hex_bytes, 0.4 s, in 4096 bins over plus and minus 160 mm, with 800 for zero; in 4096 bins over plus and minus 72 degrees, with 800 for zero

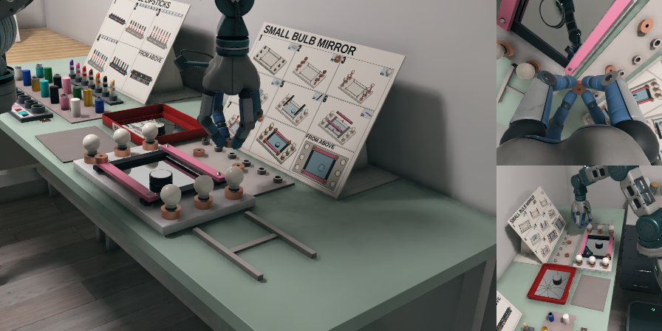R -18 390 1079, 1 100 1, 84 -1 54, 20, tips 0 -20 157, 20 0 157, 0 19 157, -20 0 157. Camera 501, 1 38 92, 100 -4 0

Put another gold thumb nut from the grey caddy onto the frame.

7D66E697E80B800522F79800800800800800800800800800800800800
